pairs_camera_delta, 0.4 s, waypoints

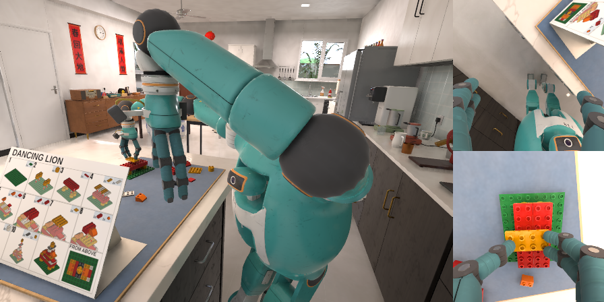R -470 22 1171, -2 95 32, -88 -17 44, 37, tips 0 -26 146, 12 28 147, -12 28 147. L -114 43 439, -4 95 31, -45 -29 84, 126, tips 0 75 145, 12 -74 147, -12 -74 147. Base. Camera 502, 4 -95 -31

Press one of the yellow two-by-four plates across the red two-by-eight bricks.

R: position x=+2 y=-1 z=+1 rotation rx=+0.0 ry=+0.0 rz=+0.1 grip=-15 thumb thumb_x=+0 thumb_y=+20 thumb_z=-7 index index_x=+0 index_y=-15 index_z=-4 middle middle_x=+0 middle_y=-15 middle_z=-4 | L: position x=+3 y=-1 z=+1 rotation rx=+0.0 ry=-0.1 rz=+0.2 | base forward=+18 left=+0 turn_left=-0.7
